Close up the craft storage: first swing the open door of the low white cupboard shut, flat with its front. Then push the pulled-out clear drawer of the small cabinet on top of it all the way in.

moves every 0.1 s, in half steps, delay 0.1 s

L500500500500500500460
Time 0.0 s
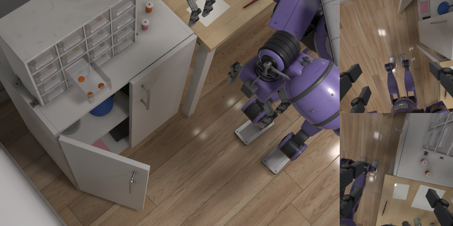C567 R531778452500600500434500575127e575738521 L574766372500600500433500575128e639731326

L496510497500504502460
L494528491499512506460
L485544481496520511500
L475556471495526515500
L462556464495528517460
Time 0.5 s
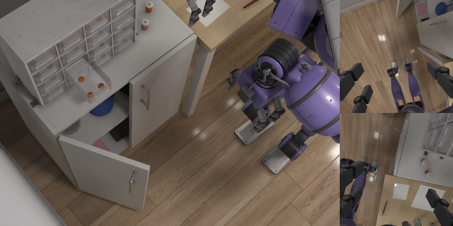C567 R531778452500600500434500575127e575738521 L570776368492600498445497583106e640737320

L455552459495530517460
L451544456495530517460e509532475
L447540456494530519460
L443534457492530519460
L439532454492530519464
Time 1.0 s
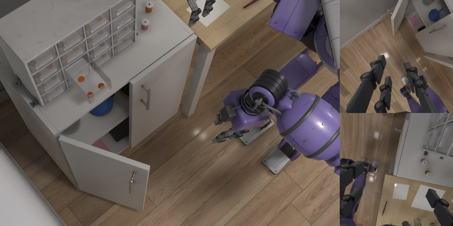C567 R531778452500600500434500575127e575738521 L556788356475597497472495596017e641747314

L437530456494530519500
L439528456494530519500e501534484
L439526456494532519500e496534487
L437526458494532519500e494536489
L434528459494530519500e489536492
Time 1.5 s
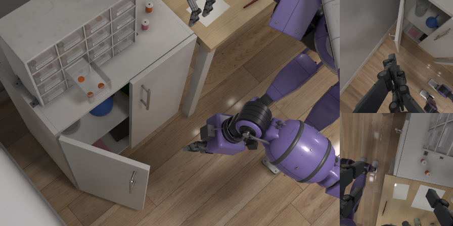C567 R531778452500600500434500575127e575738521 L539796344458591503503498600000e640757310

L434528461494530519500e487538494
L434528463494530519500e487544494
L436532464494530519500e482544497
L435534466494530519500e480544500
L434538469494530519500e475550503
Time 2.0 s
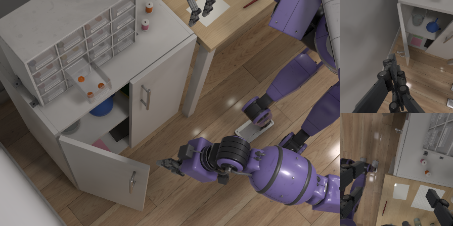C567 R531778452500600500434500575127e575738521 L521805334446583513532507595000e635769309

L436540472494530519500e472550507
L439546476494530519500
L441550481494530521500
L444556485494530519500
L449560490494530519500
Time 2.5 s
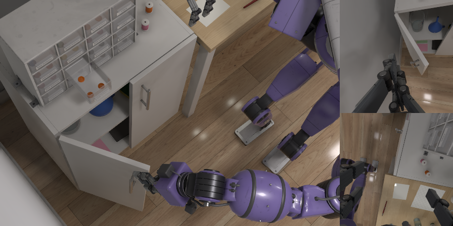C567 R531778452500600500434500575127e575738521 L504818327438574526556519580000e626784313

L454566497494530519500
L461570503494530519500
L466572508492530519500
L473574513492530519500
L478574518494530519500
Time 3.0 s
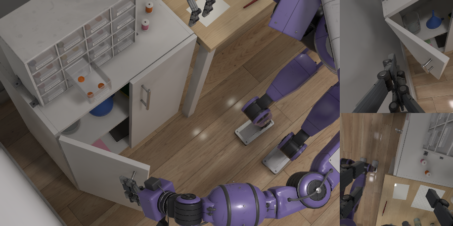C567 R531778452500600500434500575127e575738521 L494835328436565540572533561000e617798320

L484578521495526517500
L489584528495520513500
L493578527497512507500
L498562524
L499538514
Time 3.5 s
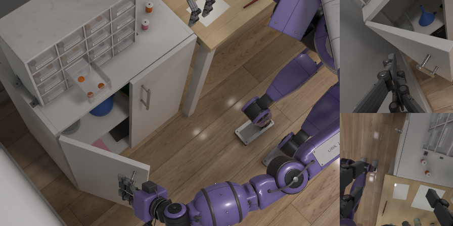C567 R531778452500600500434500575127e575738521 L491857335437559550577544546000e608810334

L499516504
hold
hold
hold
hold
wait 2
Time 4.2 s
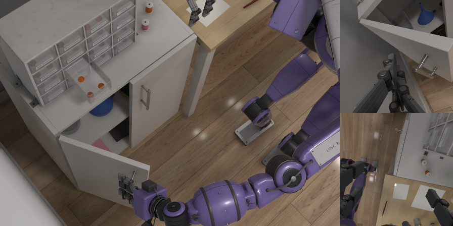C567 R531778452500600500434500575127e575738521 L491860336437559550577544546000e608812335

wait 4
L505500515e519508477
L509500528e531514465
L512502535e530514469
L510498534
L512498535
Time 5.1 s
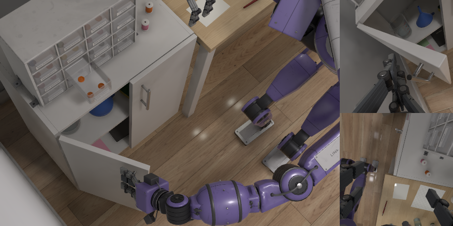C567 R531778452500600500434500575127e575738521 L493860342437559550577544546000e613814330

L512500535500496498500
L515500541500494498500
L516500546500494498500
L516500556502492498500
L516500566503492496500
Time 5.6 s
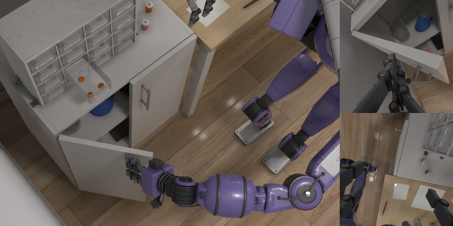C567 R531778452500600500434500575127e575738521 L497860355435560546575543551000e621816322

L515498574503490496500e502482488
L508498579501490496500e493474497
L501498580501490496500e482474507
L496498579503488496500e472478517
L490500577503488496500e467484526
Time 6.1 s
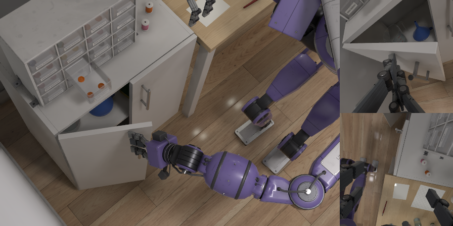C567 R531778452500600500434500575127e575738521 L499860375432562540571540558000e620811321

L486500575503488496500
L484500566503490496500
L482500556501492496500
L479498547501492496500
L481498539500492498500
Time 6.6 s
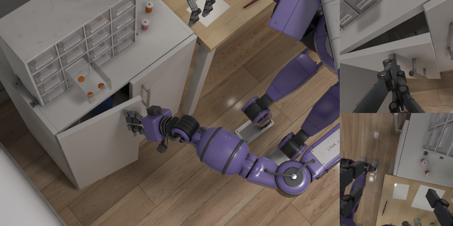C567 R531778452500600500434500575127e575738521 L494860393431564534566537565000e611810330

L484500534500494500500
L485500528500496498500
L488500522502496498500
L491500517
L494500509500498500500
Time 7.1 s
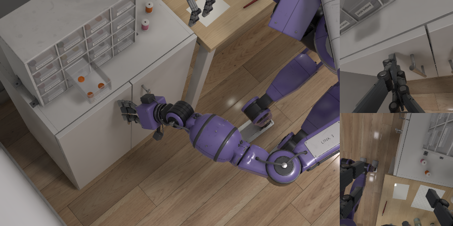C567 R531778452500600500434500575127e575738521 L490860401430565531563535569000e605810338

hold
hold
hold
hold
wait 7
L508490487500500502500
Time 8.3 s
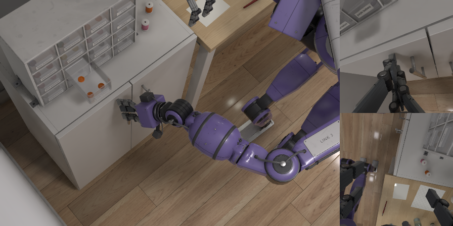C567 R531778452500600500434500575127e575738521 L490860402430565531563535569000e605811340

L515478472499500504500e518486467
L517468464497500514500
L515462464496498524500
L507458465494498529500
L496454467494498531500
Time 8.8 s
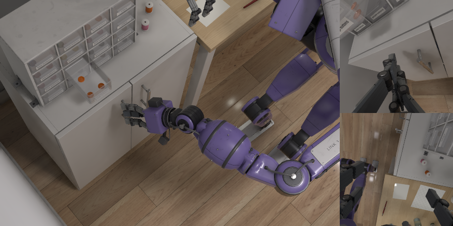C567 R531778452500600500434500575127e575738521 L493851393420553528555547568000e613812329

L481452472494498531500
L469452480494500529500
L461456489494500529500
L458462494495498528500
L464470497496498522500
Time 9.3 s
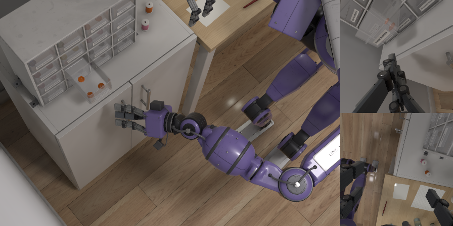C567 R531778452500600500434500575127e575738521 L486839388409533525541563566000e615817329

L472478497499498514500
L486488499
L496496501500500502500
hold
hold
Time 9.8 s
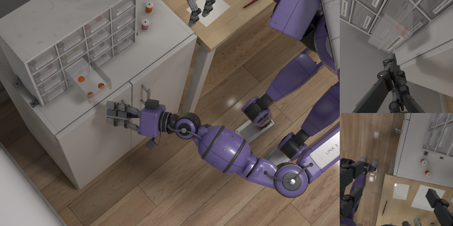C567 R531778452500600500434500575127e575738521 L481835388406525524535567565000e613821333

L500500500
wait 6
L500500502
L492500509
L485500517
L482498521
L482500521
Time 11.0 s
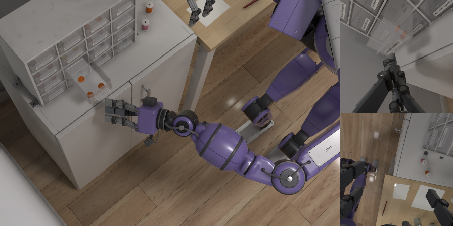C567 R531778452500600500434500575127e575738521 L478835391406525524535567565000e611821336

L482500521
L480500521
L479500525
L477500526
L474500530
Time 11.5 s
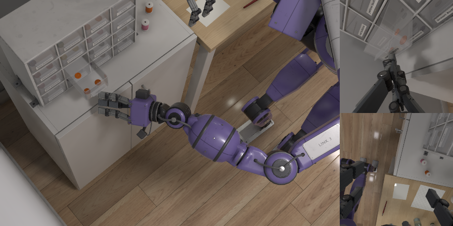C567 R531778452500600500434500575127e575738521 L473835397406525524535567565000e606820342

L472500531
L471500533
L471498533
L471500533
L471500533
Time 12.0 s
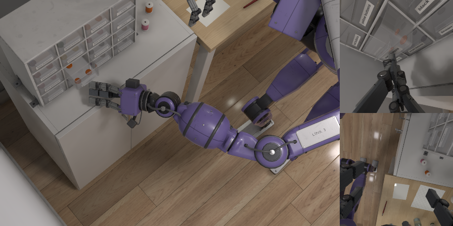C567 R531778452500600500434500575127e575738521 L464835407406525524535567565000e599817356

L474500532
L474500528
L480498523
L484498519
L487500514
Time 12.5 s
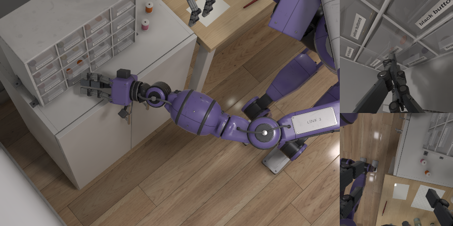C567 R531778452500600500434500575127e575738521 L458835413406525524535567565000e594814366

L490502510
L495500505
hold
hold
hold
L521496486500500500540
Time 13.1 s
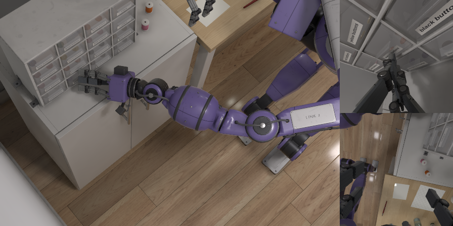C567 R531778452500600500434500575127e575738521 L456835415406525524535567565000e593812371

L546488470500500500540e527526420
L568476462500500500540e539528399
L583464469500500502540e545524401
L588460476500500502540
L583458481500500500540
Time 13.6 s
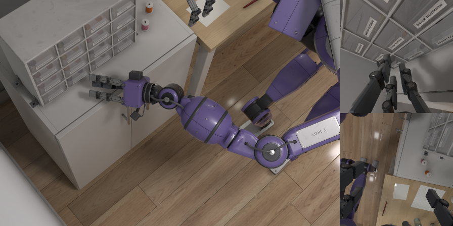C567 R531778452500600500434500575127e575739521 L470830409406524524534568565023e601818351

L564470483500502498540
L543480488500502500540
L520492493500500500540
L504498499500500500534
hold
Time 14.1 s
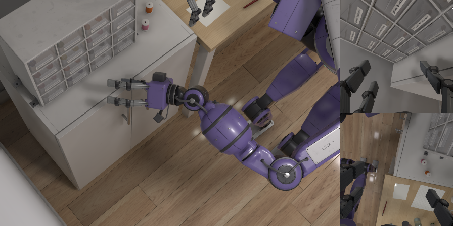C567 R531778452500600500434500575127e575739521 L486822405406525524534568565115e609819338

hold
hold
hold
hold
hold
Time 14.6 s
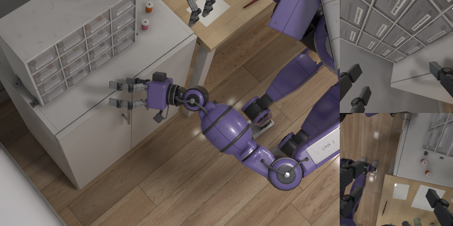C567 R531778452500600500434500575127e575739521 L486822405406524524534568565128e609819338

hold
hold
hold
hold
hold
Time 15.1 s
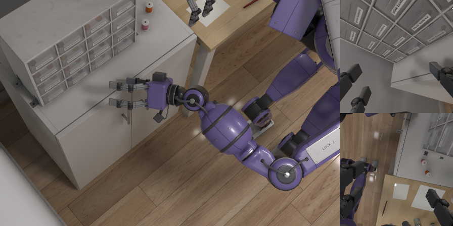C567 R531778452500600500434500575127e575738521 L486822405406524524534568565128e609819338

done
